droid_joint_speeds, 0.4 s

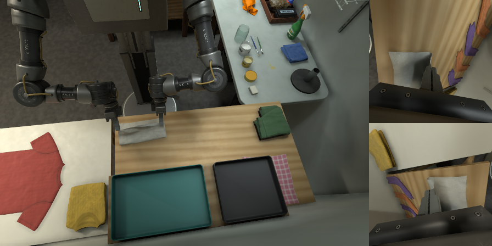R joints 49 21 -95 111 -80 -77 85, 417 -120 895, 56 3 -83, -83 0 -56, 1. L joints 53 17 -101 110 -80 -75 93, 413 103 895, 56 -5 -83, 83 2 56, 2. Torso joints 915. Base. Camera 810 125 1831, -37 10 -92, 14 99 5

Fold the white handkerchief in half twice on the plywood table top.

[0.13, -0.17, -0.82, -0.07, 0.59, -0.43, 0.19, 1.00, -0.14, -0.08, -0.41, -0.08, 0.43, -0.53, -0.03, 1.00, 0.000, 0.000, 0.000, 0.000]
